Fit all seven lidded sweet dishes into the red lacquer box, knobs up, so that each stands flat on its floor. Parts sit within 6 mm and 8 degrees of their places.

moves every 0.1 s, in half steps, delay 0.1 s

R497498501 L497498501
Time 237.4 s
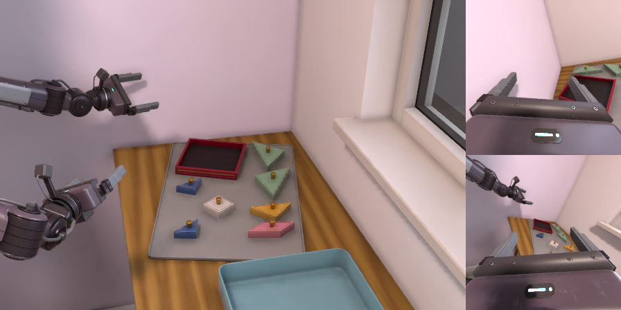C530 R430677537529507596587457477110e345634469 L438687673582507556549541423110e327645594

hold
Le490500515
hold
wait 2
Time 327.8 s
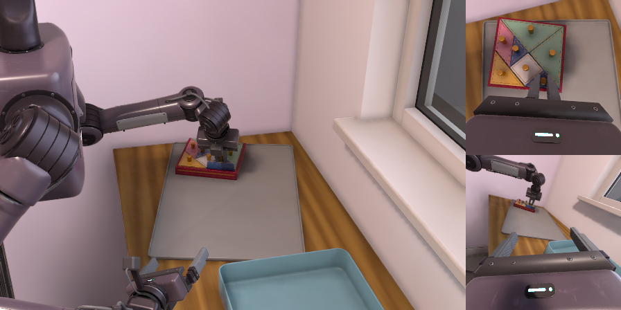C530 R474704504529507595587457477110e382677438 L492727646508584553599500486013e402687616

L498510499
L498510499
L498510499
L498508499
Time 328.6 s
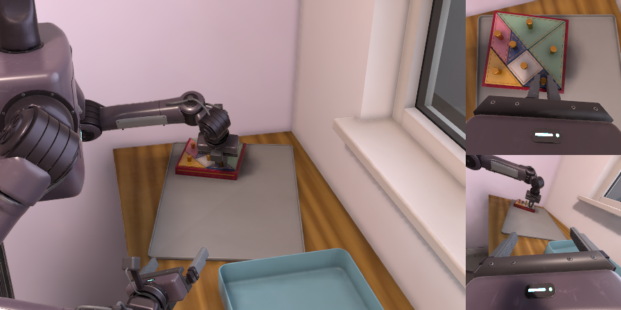C530 R474704504529507595587457477110e382677438 L492731646508584553599500486013e402685619

hold
L500500500500500500500
hold
hold
hold
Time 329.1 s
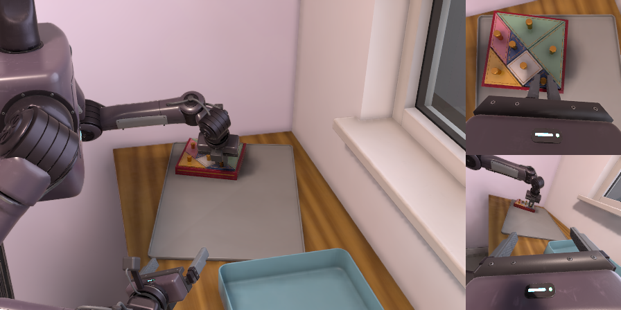C530 R474704504529507595587457477110e382677438 L492731646508584553599500486013e402685619

L498498499
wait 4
L498498499500500500520
hold
hold
hold
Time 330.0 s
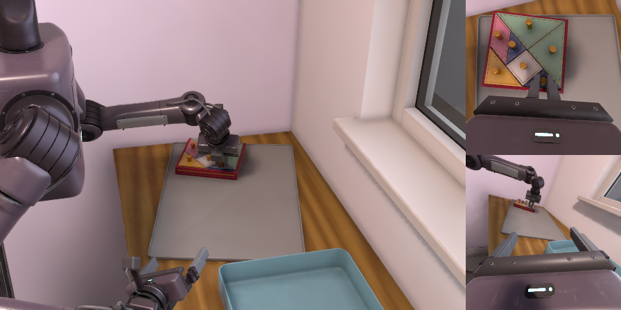C530 R474704504529507595587457477110e382677438 L492731646508584553599500486014e402685619

hold
hold
L498496499
L496488500
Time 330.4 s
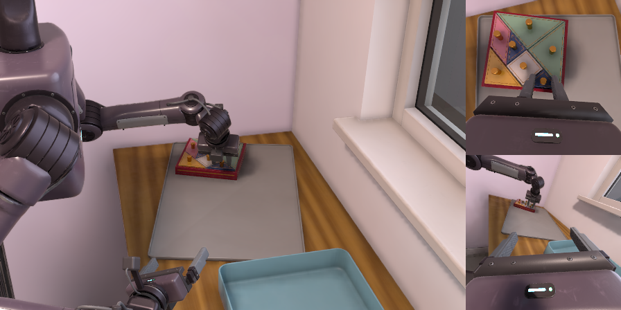C530 R474704504529507595587457477110e382677438 L492731646508584553599500486033e402685618

L493466501501502498540
L490438502503506499540
L480416503508512498540
L463410510515522497540
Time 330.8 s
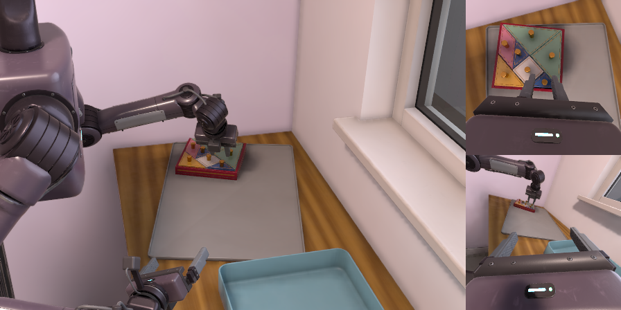C530 R474704504529507595587457477110e382677438 L490719647511583555598499481033e400688614

L453424516519528494540
L450448516522530493540
L461472513518526496540
L476488507510516498535
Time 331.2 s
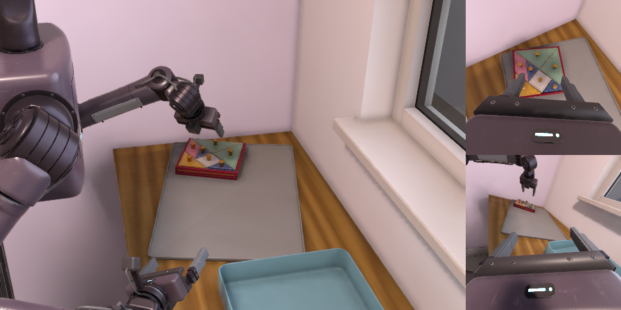C530 R474704504529507595587457477110e382677438 L480707650527573562592500460089e384684621

L490498502504508497500
L496500498
hold
hold
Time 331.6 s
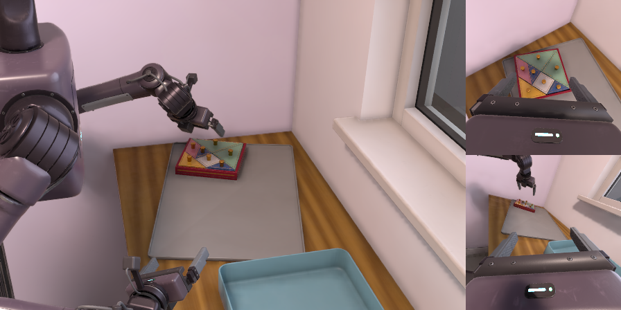C530 R474704504529507595587457477110e382677438 L479707650530572562590500457110e381680625

hold
hold
hold
hold
